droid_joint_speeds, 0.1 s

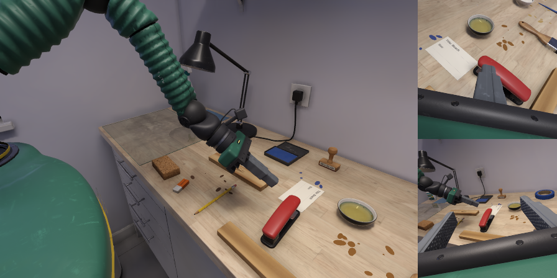R joints 93 46 -1 145 59 81 -10, 273 -300 244, 88 47 -7, 47 -88 0, 110. L joints 4 54 16 107 112 30 18, 578 -42 107, 42 -66 -62, -84 -54 0, 0. Torso joints 795. Camera 188 -300 463, 54 71 -46, 78 -63 -5

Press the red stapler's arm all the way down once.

[0.00, 0.00, 0.00, 0.00, 0.00, 0.00, 0.00, 0.00, -0.07, 0.05, 0.02, -0.08, 0.05, -0.05, 0.01, 1.00, 0.000]
